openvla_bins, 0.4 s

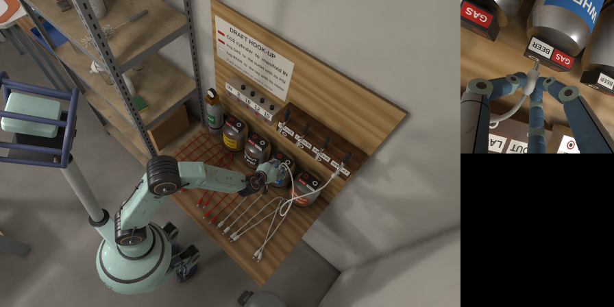R 217 54 1309, 59 -28 76, -70 -64 30, 6, tips 0 -24 146, 4 1 148, -5 1 148. Base. Camera 1444, 0 -49 -87

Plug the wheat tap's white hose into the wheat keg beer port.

157 97 141 131 125 130 78 128 128 128 128 128 128 128 128 128 128 128 128
